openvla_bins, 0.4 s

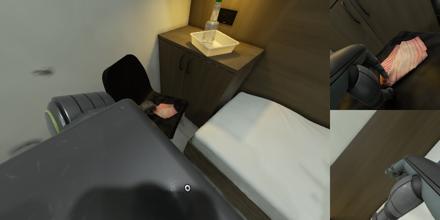R 806 317 311, 0 -78 62, 99 -8 -10, 114, tips 18 -13 147, 25 124 148, 5 125 149, -15 125 145, -33 123 122. L -97 14 934, 23 37 90, -62 77 -16, 14, tips 18 -33 147, 18 -79 149, 7 -52 88, -12 -48 79, -25 -47 71. Camera 1202, 0 -61 -79

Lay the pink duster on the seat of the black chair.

128 128 128 128 128 128 255 128 128 128 128 128 128 128 128 128 128 128 128 128 128 128 127 124 120 128 128 131 53 128 129 129 128 128 128 128 128 128 128 128 128 128 128 128
